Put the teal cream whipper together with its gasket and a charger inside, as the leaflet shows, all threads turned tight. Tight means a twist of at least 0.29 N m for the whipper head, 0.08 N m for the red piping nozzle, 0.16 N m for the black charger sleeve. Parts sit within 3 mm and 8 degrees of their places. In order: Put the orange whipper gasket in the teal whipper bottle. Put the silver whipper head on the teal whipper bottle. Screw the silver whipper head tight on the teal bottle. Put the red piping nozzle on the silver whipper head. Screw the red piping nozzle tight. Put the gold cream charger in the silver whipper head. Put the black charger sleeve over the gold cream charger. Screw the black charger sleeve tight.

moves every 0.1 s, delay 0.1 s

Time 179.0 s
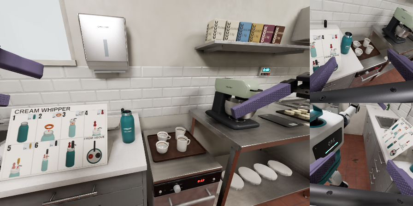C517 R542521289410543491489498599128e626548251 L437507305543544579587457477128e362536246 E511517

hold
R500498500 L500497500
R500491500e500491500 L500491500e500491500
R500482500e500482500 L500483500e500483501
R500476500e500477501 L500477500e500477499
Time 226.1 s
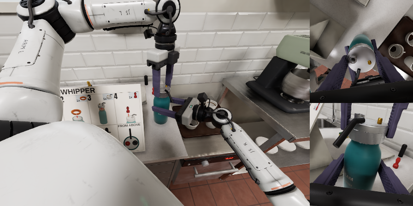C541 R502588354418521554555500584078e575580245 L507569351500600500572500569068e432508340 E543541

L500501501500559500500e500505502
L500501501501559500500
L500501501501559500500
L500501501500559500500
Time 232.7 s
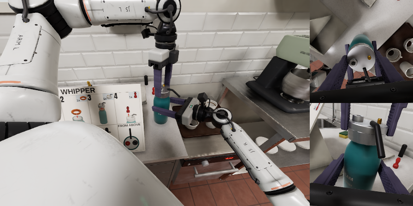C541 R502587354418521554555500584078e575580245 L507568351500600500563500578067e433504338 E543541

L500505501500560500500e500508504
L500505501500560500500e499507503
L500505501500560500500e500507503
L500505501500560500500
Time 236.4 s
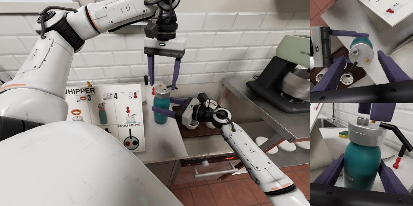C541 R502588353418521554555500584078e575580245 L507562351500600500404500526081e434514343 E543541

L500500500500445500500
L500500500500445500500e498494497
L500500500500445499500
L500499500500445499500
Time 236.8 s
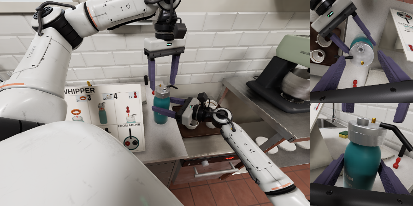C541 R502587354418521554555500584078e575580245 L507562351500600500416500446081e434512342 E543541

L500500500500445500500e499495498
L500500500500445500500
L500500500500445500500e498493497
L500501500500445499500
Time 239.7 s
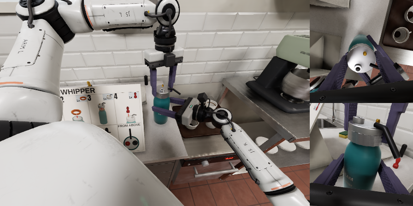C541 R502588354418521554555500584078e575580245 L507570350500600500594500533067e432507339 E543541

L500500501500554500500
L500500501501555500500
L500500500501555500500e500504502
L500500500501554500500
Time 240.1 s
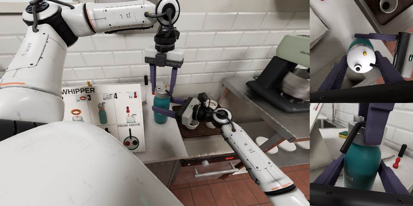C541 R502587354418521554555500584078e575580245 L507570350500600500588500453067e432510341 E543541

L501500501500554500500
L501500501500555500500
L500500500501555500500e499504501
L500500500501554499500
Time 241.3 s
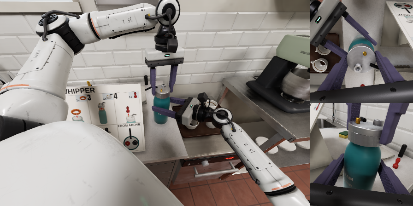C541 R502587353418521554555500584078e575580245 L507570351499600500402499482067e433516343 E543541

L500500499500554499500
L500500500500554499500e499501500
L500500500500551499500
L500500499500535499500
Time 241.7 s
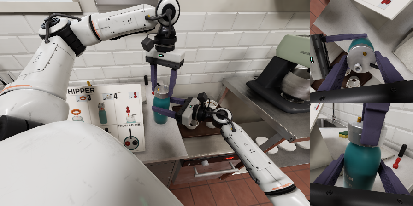C541 R502587354418521554555500584078e575580245 L507570351499600500420499560067e434517344 E543541

L500500499500517499500
hold
hold
L500500500499502500517
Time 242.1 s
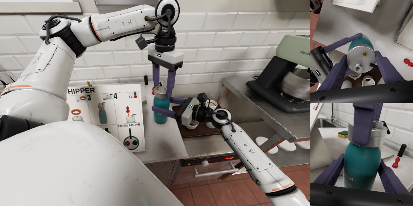C541 R502587354419521554556500583078e576580244 L507570351500600501435500576067e433518344 E543541

hold
L500500499500501500500
hold
hold
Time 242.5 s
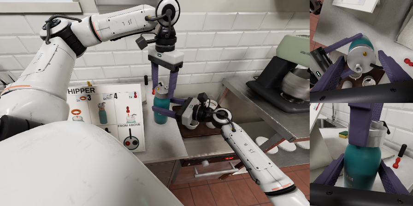C541 R502587354418521554555500584078e575580245 L507570351500600500436499577084e434518344 E543541

hold
L500488501
L499476502500497500500
L498472509502484499497
L496475519504469497500
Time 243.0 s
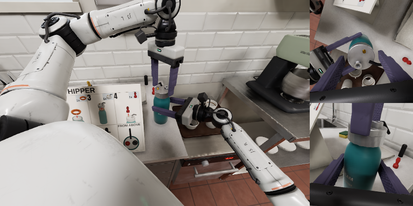C541 R502587353418521554555500584078e575580245 L507565351500600500435500576084e434517344 E543541

L494484526505458496500e493493496
L493495529505452495500e491496496
L493506530504449494497e491501498
L493513530501448494494
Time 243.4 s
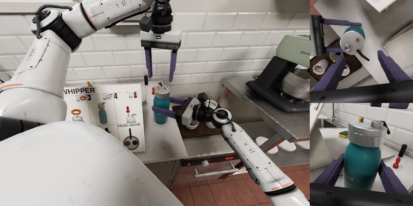C541 R502587354418521554555500584078e575580245 L504558361503600508404501527081e432514342 E543541

L494518530499448493500
L494522529499449493500
L492524531500449492500
L492524532501448491495e492508500
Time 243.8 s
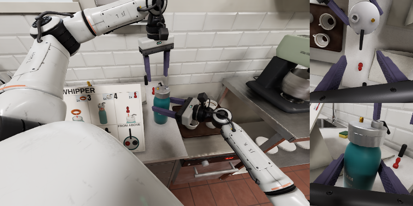C541 R502587353418521554555500584078e575580245 L501565374505599511413510451075e429517342 E543541

L491525534503449490500
L491525536504450489500
L492526536505450487500
L494527536506450485495
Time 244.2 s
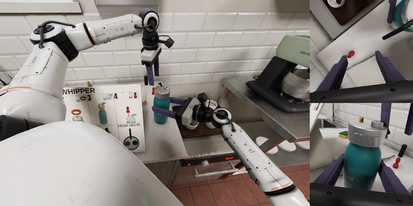C541 R502588354418521554555500584078e575580245 L498576389508598519475520405070e426522343 E543541

L498528536507451482500
L500527534507454481500e494509499
L501521526506465484500
L502513518504478488500
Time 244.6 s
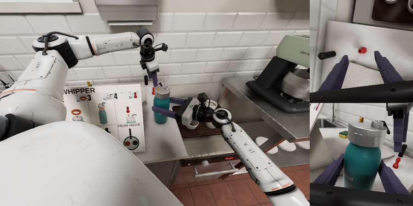C541 R502587353418521554555500584078e575580245 L496589404511593535550525417065e423527343 E543541

L501506508502489494500
L501501503
L501500500501500500500
hold
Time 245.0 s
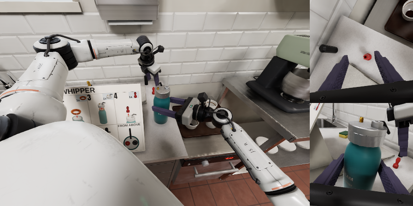C541 R502587354418521554555500584078e575580245 L496592409513590541569521431065e423528343 E543541

hold
L500505500494500502494
L500510500487500504486
L500514500482500506500
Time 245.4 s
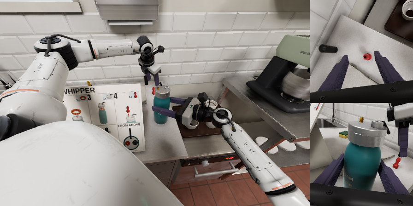C541 R502587354418521554555500584078e575580245 L496593409512592538568520430065e424528343 E543541

L500516500479500507478
L500519500479500507500
L500521499482500506497
L500524500490500504500
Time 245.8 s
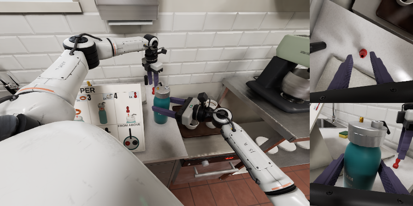C541 R502587354418521554555500584078e575580245 L496600409503600509567505426043e443529348 E543541

L500527501497500501500
L499523501
L499515501
L500508501
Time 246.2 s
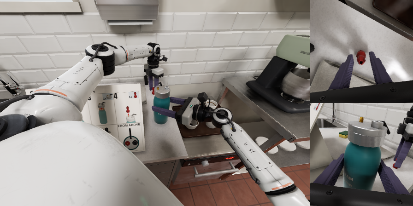C541 R502587353418521554555500584078e575580245 L496610409500600499567499426040e452535348 E543541

L500504501501500500475
hold
hold
hold
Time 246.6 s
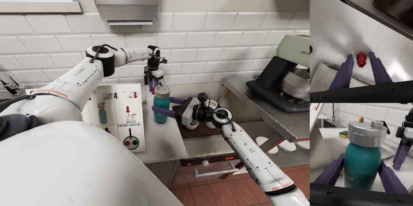C541 R502587354418521554555500584078e575580245 L496613409500600500567500426040e452536349 E543541

hold
hold
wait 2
L500488499500498500490
L500474495500493500500
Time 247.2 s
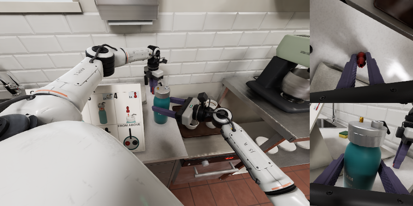C541 R502587354418521554555500584078e575580245 L496613409500600500567500426022e452536349 E543541

L500461486500480501500
L500455477500467501500
L502451470500459501500
L505450466500457501500e485474494
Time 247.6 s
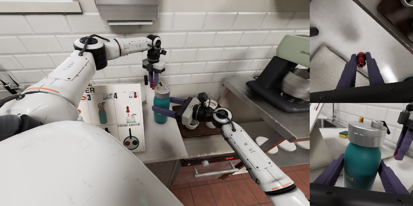C541 R502587354418521554555500584078e575580245 L497597403499600501585501448022e445528348 E543541

L506451465499457501500e490474493
L506453463498458501500
L504455460499458502500
L502457457499458503500
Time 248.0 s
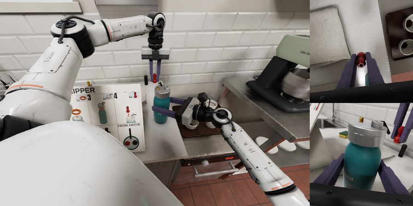C541 R502587354418521553555500584078e575580245 L499576388498600501600502510022e439517345 E543541

L500461453500458503500
L501466450501457502500
L506472447501455499500e491482491
L512478447501455496500
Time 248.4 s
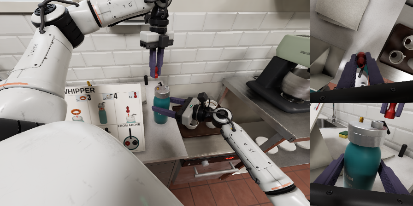C541 R502587354418521553555500584078e575580245 L499559369494600501574504567022e435510341 E543541

L512485458500464496500
L510492472499476497500e497486492
L506497486498488498500e498488493
L502499495499496499500
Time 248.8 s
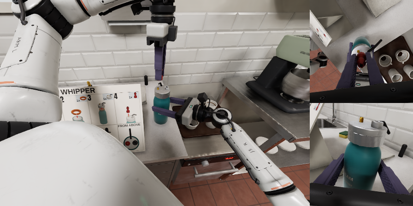C541 R502588354418521553555500584078e575580245 L504552351499600501529499596022e432503338 E543541

hold
hold
L498507501
L495515501
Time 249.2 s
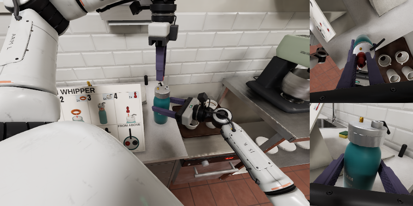C541 R502587354418521554555500584078e575580245 L504552349500600500526500597022e432502337 E543541

L494518502
L496517501
L498512500
L499507501
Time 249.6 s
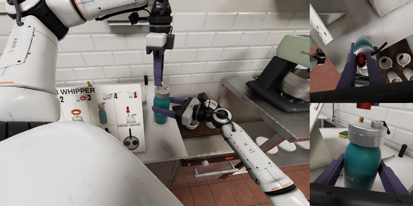C541 R502587353418521554555500584078e575580245 L502559350500600500526500597022e429506338 E543541

L500505500
L500505500
L500505500
L500504500
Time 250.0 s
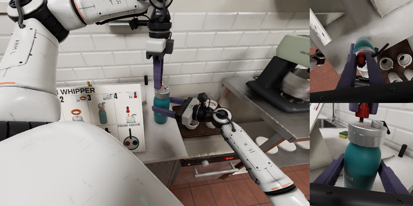C541 R502587354418521554555500584078e575580245 L502561350500600500526500597022e429507338 E543541

L500502500
hold
hold
L500501501500524500500
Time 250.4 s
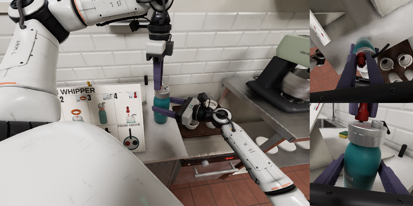C541 R502587354418521554555500584078e575580245 L502562350500600500526500597022e429507338 E543541

L500501501500549500500
L500501501500557500500e499505502
L500501501500558500500
L500501501500558500500
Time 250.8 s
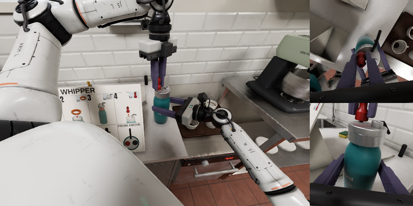C541 R502587354418521554555500584078e575580245 L502562350500600500581500558022e429509339 E543541

L500501501500558500500
L500501501500558500500e499504501
L500501500501558500500
L500501500501558500500
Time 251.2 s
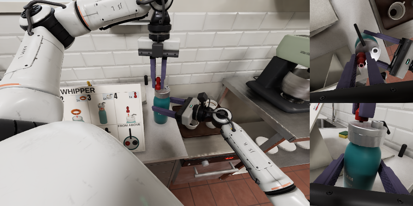C541 R502587354418521554555500584078e575580245 L502562350500600500597500475022e429511340 E543541

L500501501500558500500
L501501501500558500500e501503502
L501501501500558500500
L500501500500559500500
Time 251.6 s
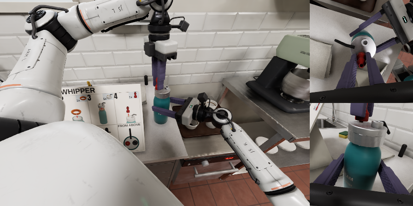C541 R502588354418521554555500584078e575581245 L502563350500600500542500409022e430514341 E543541

L500501500500559500500
L500501500500558500500e500503501
L500501500500558500500
L500501500501558500500
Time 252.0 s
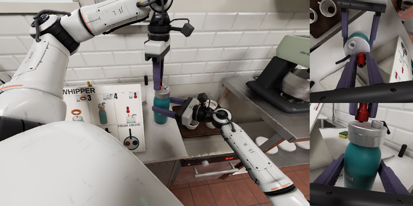C541 R502588354418521554555500584078e575580245 L502563350500600500457500410022e430516342 E543541

L500501500501558500500
L500501500500558500500e501503501
L500501501500558500500
L500501500500558500500
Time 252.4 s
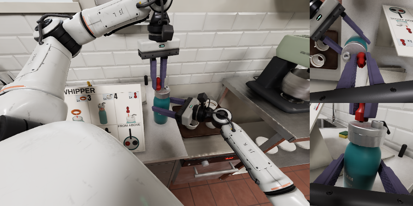C541 R502588354418521554555500584078e575580245 L502563350500600500403500476022e430518343 E543541

L500501500501558500500
L500501500501558500500e501503501
L500501500500558500500
L500501501500558501500
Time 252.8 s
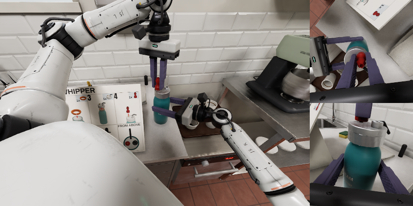C541 R502588354418521554555500584078e575580245 L502563350500600500419500559022e431520344 E543541

L500501501500555501511e502502501
L500501501500537500500
L499501500501517500500
hold
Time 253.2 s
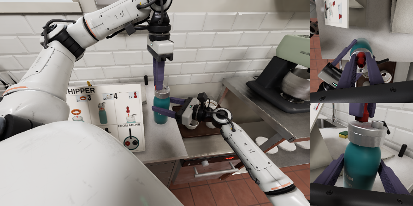C541 R502587354418521554555500584078e575580245 L502563350500600500473501596022e431521344 E543541

L500500501500501500500
hold
hold
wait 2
L501499500500477500500
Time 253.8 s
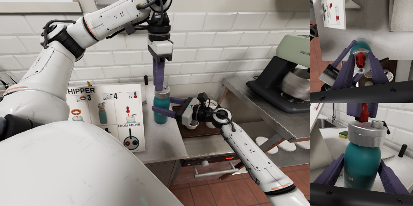C541 R502587354418521554555500584078e575580245 L502563350500600500475500597033e431521344 E543541

L501498500500453500500
L500499500500445500500e499494498
L500500500500445500500
L500500500500444500500
